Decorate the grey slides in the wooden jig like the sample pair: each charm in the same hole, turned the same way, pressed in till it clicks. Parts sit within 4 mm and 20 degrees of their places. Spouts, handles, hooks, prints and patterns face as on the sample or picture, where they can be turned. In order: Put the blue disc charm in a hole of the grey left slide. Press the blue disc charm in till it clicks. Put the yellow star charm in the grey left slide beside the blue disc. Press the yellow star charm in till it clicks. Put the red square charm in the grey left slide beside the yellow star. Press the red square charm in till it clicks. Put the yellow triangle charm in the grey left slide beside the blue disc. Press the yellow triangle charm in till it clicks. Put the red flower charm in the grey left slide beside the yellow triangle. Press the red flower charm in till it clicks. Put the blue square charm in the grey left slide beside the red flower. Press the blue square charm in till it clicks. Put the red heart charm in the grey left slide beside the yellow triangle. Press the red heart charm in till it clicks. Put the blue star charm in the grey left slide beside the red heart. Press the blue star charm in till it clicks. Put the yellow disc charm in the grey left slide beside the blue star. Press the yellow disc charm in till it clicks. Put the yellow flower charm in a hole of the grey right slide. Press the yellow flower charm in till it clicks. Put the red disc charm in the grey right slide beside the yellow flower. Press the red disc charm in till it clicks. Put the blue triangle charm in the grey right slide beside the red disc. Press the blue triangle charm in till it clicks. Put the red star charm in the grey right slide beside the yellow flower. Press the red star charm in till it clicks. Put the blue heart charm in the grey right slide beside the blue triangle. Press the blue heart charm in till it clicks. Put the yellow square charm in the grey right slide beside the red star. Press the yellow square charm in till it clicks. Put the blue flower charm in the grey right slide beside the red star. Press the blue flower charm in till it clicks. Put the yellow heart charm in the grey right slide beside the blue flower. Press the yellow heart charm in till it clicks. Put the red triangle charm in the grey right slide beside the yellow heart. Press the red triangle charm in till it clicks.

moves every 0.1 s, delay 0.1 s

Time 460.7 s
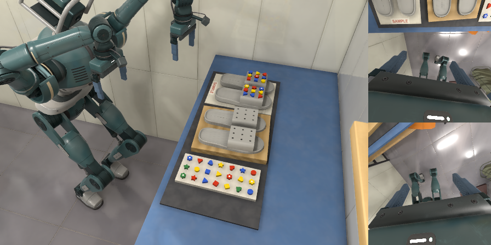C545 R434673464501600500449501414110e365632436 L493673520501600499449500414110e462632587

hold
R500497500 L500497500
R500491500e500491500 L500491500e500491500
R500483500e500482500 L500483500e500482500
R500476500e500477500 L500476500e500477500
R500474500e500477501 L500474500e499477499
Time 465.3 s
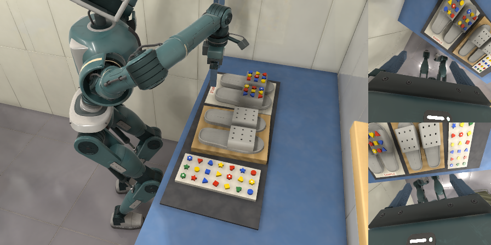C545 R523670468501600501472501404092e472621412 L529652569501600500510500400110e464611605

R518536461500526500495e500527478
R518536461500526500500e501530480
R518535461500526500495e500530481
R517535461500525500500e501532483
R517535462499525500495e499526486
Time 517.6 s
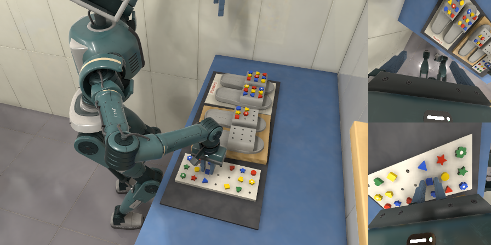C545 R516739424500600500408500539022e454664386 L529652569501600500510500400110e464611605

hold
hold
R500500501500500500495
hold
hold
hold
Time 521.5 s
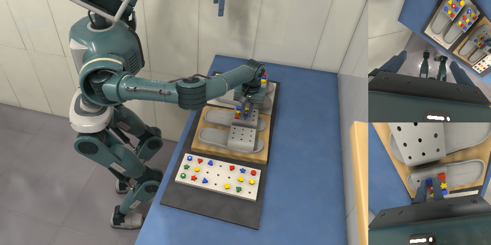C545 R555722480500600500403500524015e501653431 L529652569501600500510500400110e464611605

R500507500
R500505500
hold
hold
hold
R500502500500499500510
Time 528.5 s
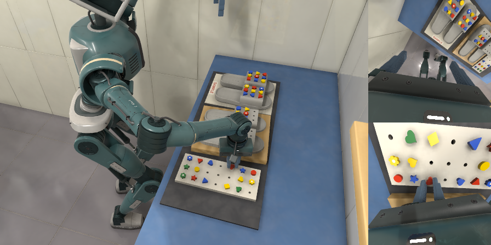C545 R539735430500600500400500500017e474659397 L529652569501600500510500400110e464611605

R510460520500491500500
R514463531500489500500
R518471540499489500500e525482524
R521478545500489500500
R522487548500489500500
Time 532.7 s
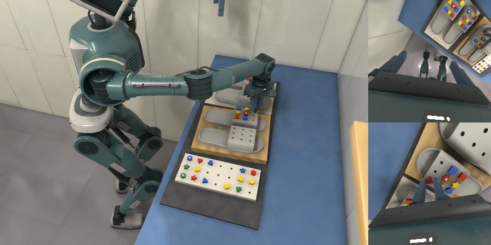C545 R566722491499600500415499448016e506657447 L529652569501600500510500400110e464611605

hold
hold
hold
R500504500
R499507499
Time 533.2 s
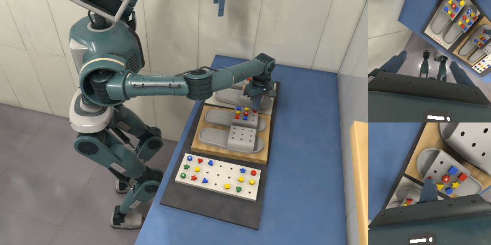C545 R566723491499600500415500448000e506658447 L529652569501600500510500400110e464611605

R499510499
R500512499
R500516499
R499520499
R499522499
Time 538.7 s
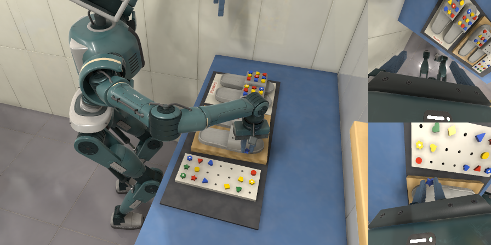C545 R551719438499600500400499496019e486653408 L529652569501600500510500400110e464611605

R513486545500508500500
R514491546500508500500
R514495546500508499500
R514498546500508499500
R514501546500508500500
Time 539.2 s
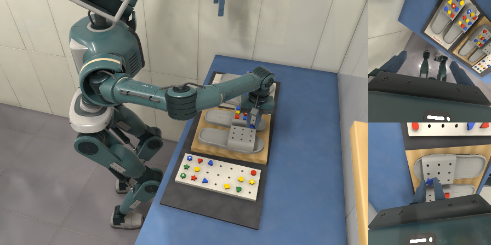C545 R559713462500600500401500510019e497650424 L529652569501600500510500400110e464611605

R514504545500508500500
R513507542500507499500
R510510532500505499500
R506512520501504500500
R503510509
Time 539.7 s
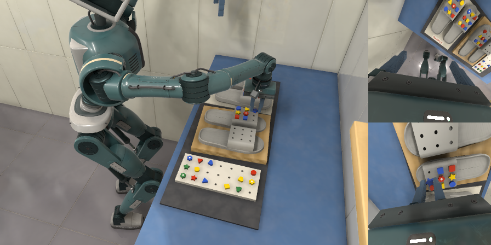C545 R565716483500600500403500522019e504654440 L529652569501600500510500400110e464611605

R501505503
hold
hold
hold
R500507500
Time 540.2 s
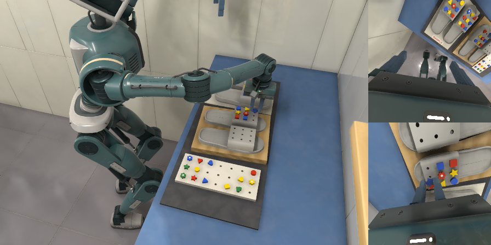C545 R565718484500600500403499524019e504654441 L529652569501600500510500400110e464611605

R500513500
R500514500
R500510500
R499507500
R500505500
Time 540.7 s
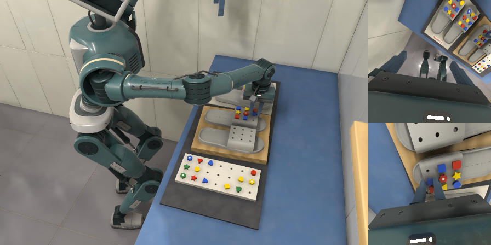C545 R565724484500600500403499523019e505657441 L529652569501600500510500400110e464611605

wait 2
R500502500
hold
R500501500500500500510
R500501500500500500503
hold
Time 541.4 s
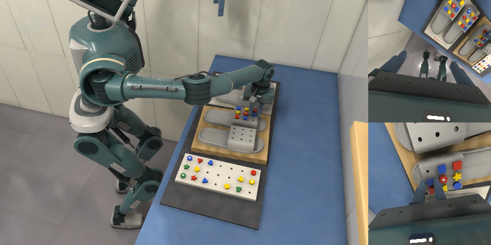C545 R565725484500600500403500524023e505657441 L529652569501600500510500400110e464611605

R500496500
R500493500
R500493500e500494501
R499496500e500494501
hold
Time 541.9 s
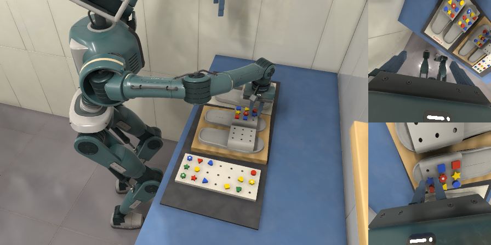C545 R565722484500600500403500524022e505655441 L529652569501600500510500400110e464611605

hold
hold
R500500500500500500478
hold
hold
hold
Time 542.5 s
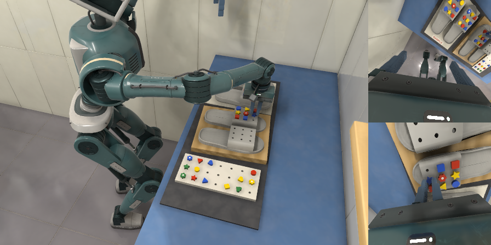C545 R565722484500600500403500524004e505655441 L529652569501600500510500400110e464611605

hold
hold
R500502500
R500505500
R500508500
R500510500
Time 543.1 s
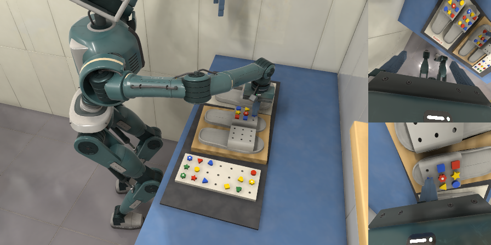C545 R565723484500600500403500524000e505656441 L529652569501600500510500400110e464611605

R500514500
R500518500
R500521500
R500524500
R500525499
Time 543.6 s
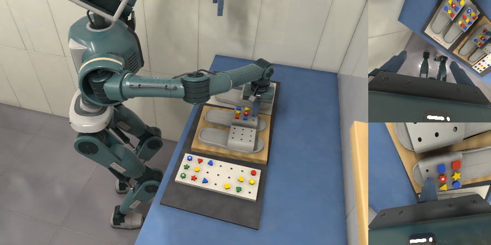C545 R565723484501600501403501524000e505656441 L528652569501600500510500400110e464611605

hold
hold
R500515500
R498505498
R491494491
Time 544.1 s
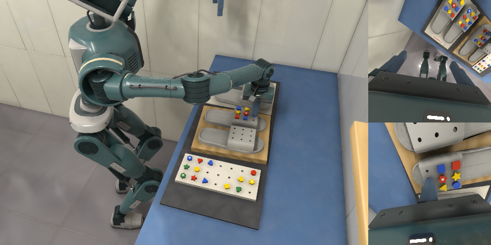C545 R565724484500600500403500524000e505656441 L529652570501600500510500400110e464611605

R482484482500500500524
R471482472
R464490466
R461498462
R460500461
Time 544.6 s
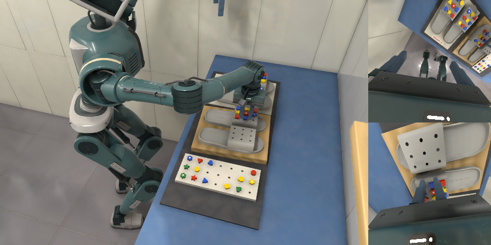C545 R550718470501600500403501524024e495651420 L529652569501600500510500400110e464611605

R460501462e467497458
R460502462
R460504462
R460506462
R461508462
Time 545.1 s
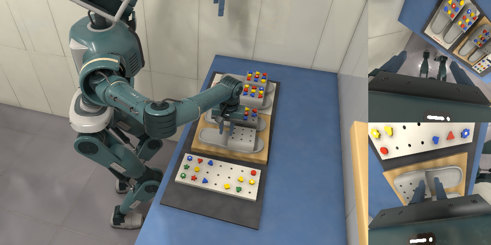C545 R529720449501600500403501524024e475653398 L529652569501600500510500400110e464611605

R461510463
R462513464
R464517466
R469522471
R476525477
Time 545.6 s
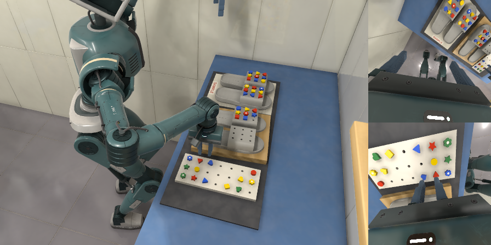C545 R510728431501600500403501524024e451663385 L529652569501600500510500400110e464611605

R486523486
R494518494
R498509498
R500503499
hold
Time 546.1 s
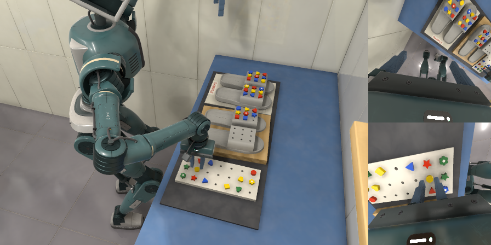C545 R506735427500600500403500524024e446666384 L529652569501600500510500400110e464611605

hold
R500505501
R500510501
R500511500
R500508500
R500505500
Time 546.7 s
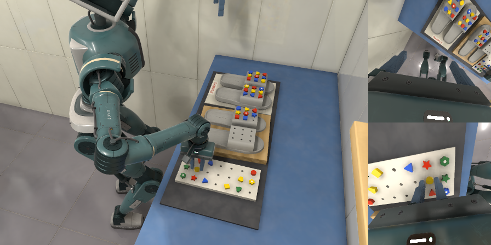C545 R506739427500600500403500524024e447666384 L529652569501600500510500400110e464611605

hold
R500501500
R500501500500501500495
hold
hold
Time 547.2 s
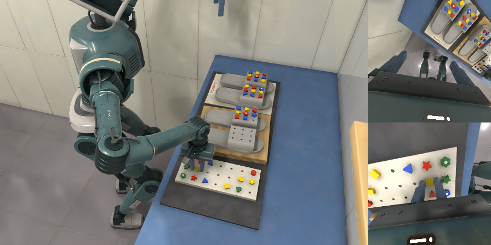C545 R506740427500600500403500524020e448666385 L529652569501600500510500400110e464611605

R500500500500500500495
hold
hold
R500499500
R500492500500500500495
R501483501
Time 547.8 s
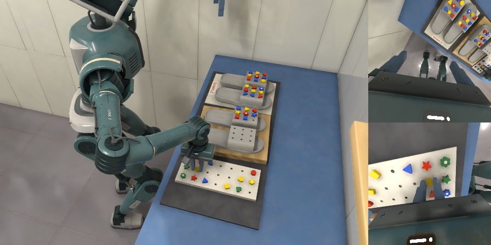C545 R506739427500600500403500525018e447666384 L529652569501600500510500400110e464611605

R506473505
R513466511
R522468519
R529473525
R533480528e542477518
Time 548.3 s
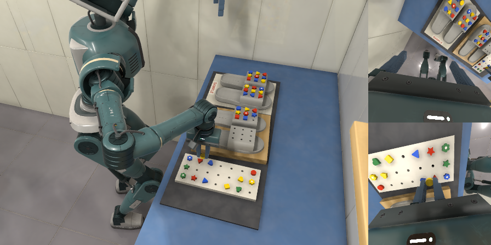C545 R515723435500600500403500524018e457661388 L529652569501600500510500400110e464611605

R535484530
R536487532
R536490532
R536493532500499500500
R538494533
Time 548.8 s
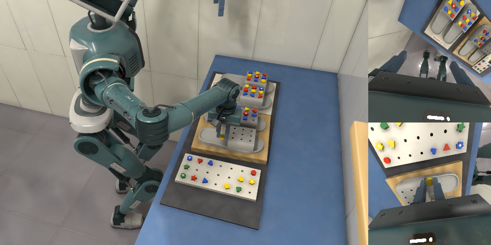C545 R533717451500600500403500524018e479652401 L529652569501600500510500400110e464611605

R538496533
R537497532
R537499532
R537500532
R536502531e525501542
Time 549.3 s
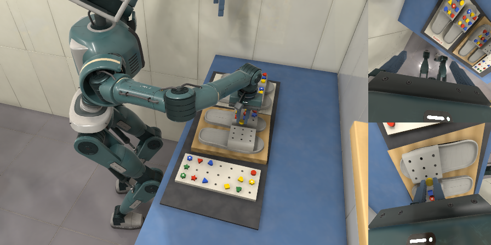C545 R553715469499600500403499524018e496651422 L529652569501600500510500400110e464611605

R532504528
R523507519
R513509511
R506505504
R502501501
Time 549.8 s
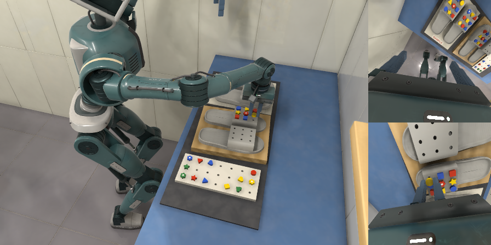C545 R563718478500600500403500524018e503653435 L529652569501600500510500400110e464611605

hold
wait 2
R500507500
R500513500
R500514500
R500510500
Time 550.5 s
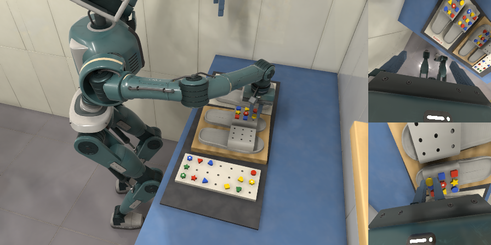C545 R563722478500600500403500524018e503655435 L529652569501600500510500400110e464611605

R500507500
R500506500
hold
hold
hold
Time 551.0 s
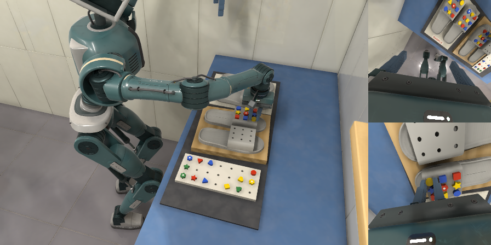C545 R563724478500600500403500524018e503656435 L529652569501600500510500400110e464611605

R500502500500500500510
R500502500500500500505
hold
hold
R500497500
